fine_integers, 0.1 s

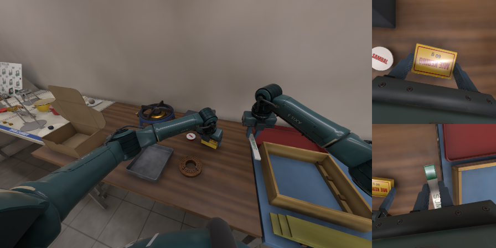R 592 -181 115, 15 -7 -99, 0 -100 7, 21. L 598 -4 38, 38 -14 -91, -36 -93 -1, 84. Base. Head 13 37. Camera 114 19 493, 78 18 -60, 22 -98 0
59173,-18077,11527,30611,122,2230,2138,59845,-392,3805,29570,-5520,6331,8378,0,0,0,2200,6403

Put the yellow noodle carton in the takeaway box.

59164,-18078,11540,30609,121,2229,1968,59053,465,7240,29563,-5515,6331,8206,-4,2,0,2204,6401
